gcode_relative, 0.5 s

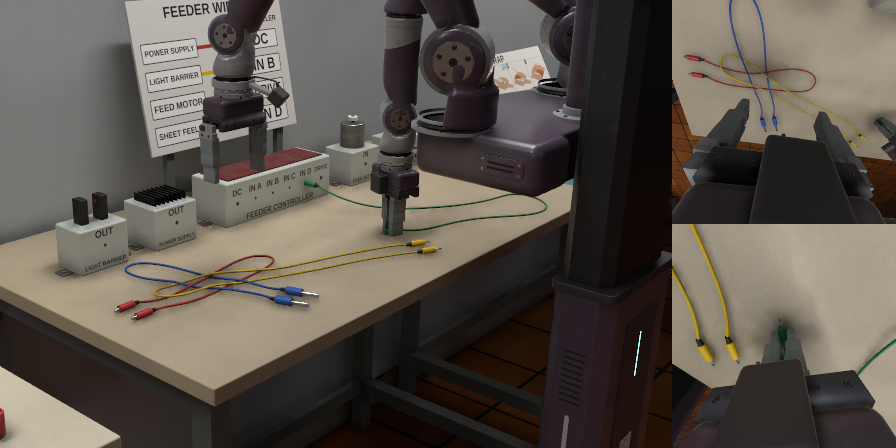R 300 9 13, 0 0 -100, 95 -33 0, 11. L 381 350 185, 0 0 -100, 0 -100 0, 94. Base. Camera -703 1381 613, 61 -72 -33, -76 -65 2

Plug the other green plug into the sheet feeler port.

T1 G91 G1 X3.4 Y-9.8 Z30.2 A-0.1 B0.0 C-1.3 S0.0
